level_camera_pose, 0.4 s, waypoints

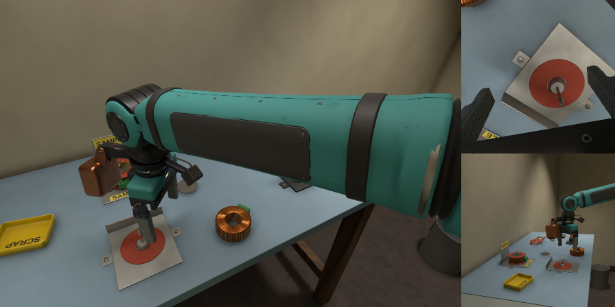R -138 412 360, 0 100 0, -19 0 -98, 106. Camera 506, 0 58 81, 100 0 0
R465603340500600500481500402106

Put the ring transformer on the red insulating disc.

R501607348500600500525500403106
